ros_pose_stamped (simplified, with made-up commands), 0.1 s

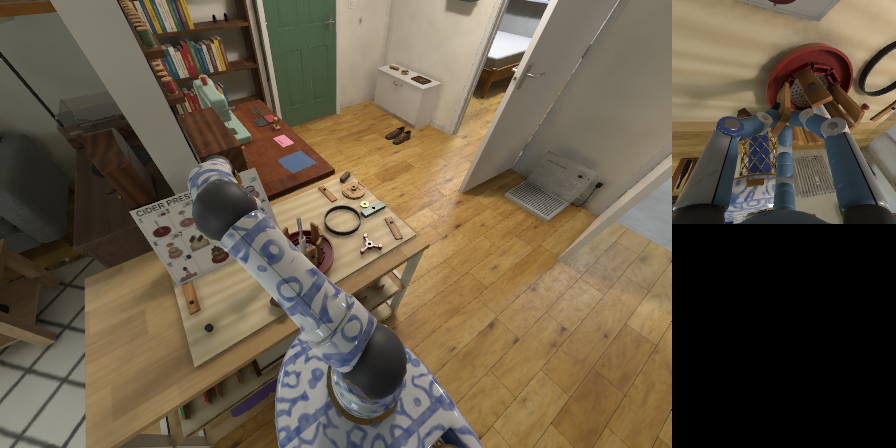R 586 16 204, -20 -21 -96, -31 -91 26, 9, tips 0 -14 146, 10 7 146, -10 7 146. Base. Camera 5 108 855, 55 -36 -75, -55 -83 0
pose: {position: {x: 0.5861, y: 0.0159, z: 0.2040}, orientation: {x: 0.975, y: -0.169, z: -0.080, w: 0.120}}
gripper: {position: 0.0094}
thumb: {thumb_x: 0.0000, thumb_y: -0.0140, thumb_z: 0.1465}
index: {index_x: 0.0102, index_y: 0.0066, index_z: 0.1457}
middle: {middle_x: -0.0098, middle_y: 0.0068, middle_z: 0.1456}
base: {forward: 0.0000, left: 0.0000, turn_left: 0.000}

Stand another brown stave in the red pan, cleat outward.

pose: {position: {x: 0.5879, y: 0.0166, z: 0.1918}, orientation: {x: 0.971, y: -0.168, z: -0.090, w: 0.144}}
gripper: {position: 0.0000}
thumb: {thumb_x: 0.0000, thumb_y: 0.0003, thumb_z: 0.1388}
index: {index_x: 0.0064, index_y: -0.0026, index_z: 0.1418}
middle: {middle_x: -0.0061, middle_y: -0.0025, middle_z: 0.1417}
